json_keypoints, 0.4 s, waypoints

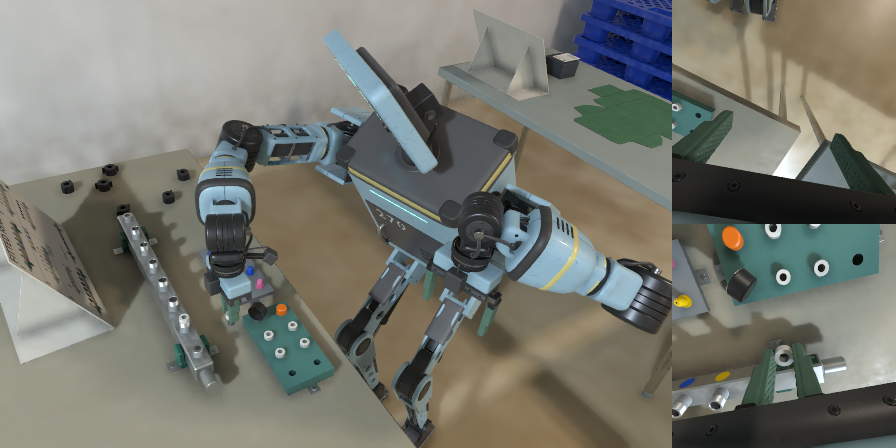R 608 -81 129, -1 1 -100, 25 97 1, 20. L 382 290 257, 0 0 -100, 0 100 0, 110. Base. Camera 1110 589 994, -62 -51 -60, -68 73 8
{"right": {"points": [609.3, -81.6, 248.7, 603.3, -100.0, 128.6, 613.4, -61.3, 128.8]}, "left": {"points": [381.9, 289.9, 376.5, 381.7, 355.5, 256.8, 381.7, 225.5, 256.2]}, "base": [0.0, 0.0, 0.000]}

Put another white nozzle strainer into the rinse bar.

{"right": {"points": [640.0, -186.0, 266.1, 635.0, -203.2, 146.1, 644.0, -168.3, 146.2]}, "left": {"points": [382.1, 290.5, 377.0, 381.9, 355.3, 256.9, 382.0, 225.3, 257.1]}, "base": [-0.3, -0.3, 0.000]}
